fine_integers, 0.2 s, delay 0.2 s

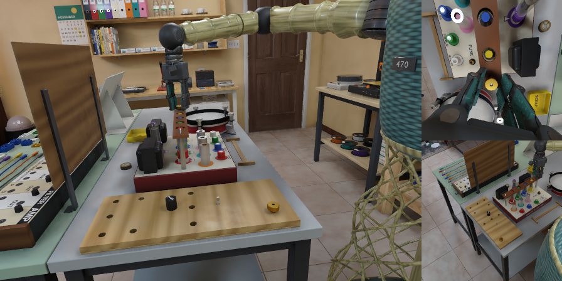R 694 -422 176, -1 0 -100, 94 -35 -1, 34. Base. Camera 658 527 361, -7 -94 -33, -99 10 -6
69394,-42165,17648,-25789,-17812,133,3355,0,0,0

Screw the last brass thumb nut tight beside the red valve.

68756,-40779,20838,-25060,-18924,199,3352,0,0,-1
